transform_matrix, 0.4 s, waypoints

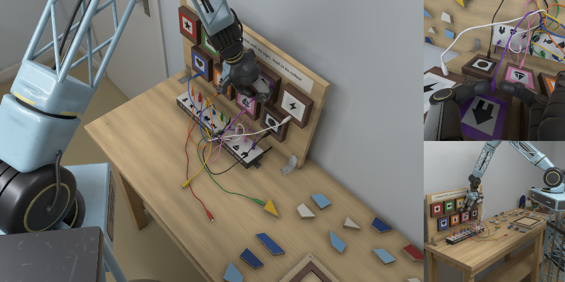R 537 -505 246, -3 -39 -92, 73 62 -29, 18, tips 0 -22 158, 30 125 157, 0 20 160, -30 125 157. Base. Camera -302 -284 1156, 60 -6 -80, -10 -99 0
matrix: -0.687 0.726 -0.035 0.537 0.679 0.624 -0.387 -0.505 -0.259 -0.289 -0.922 0.246; gripper: 0.018; thumb: 0.000 -0.022 0.158; index: 0.030 0.125 0.157; middle: 0.000 0.020 0.160; ring: -0.030 0.125 0.157
base: 0.000 0.000 0.000

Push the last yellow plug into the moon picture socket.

matrix: -0.617 0.785 -0.053 0.516 0.741 0.557 -0.376 -0.467 -0.266 -0.271 -0.925 0.285
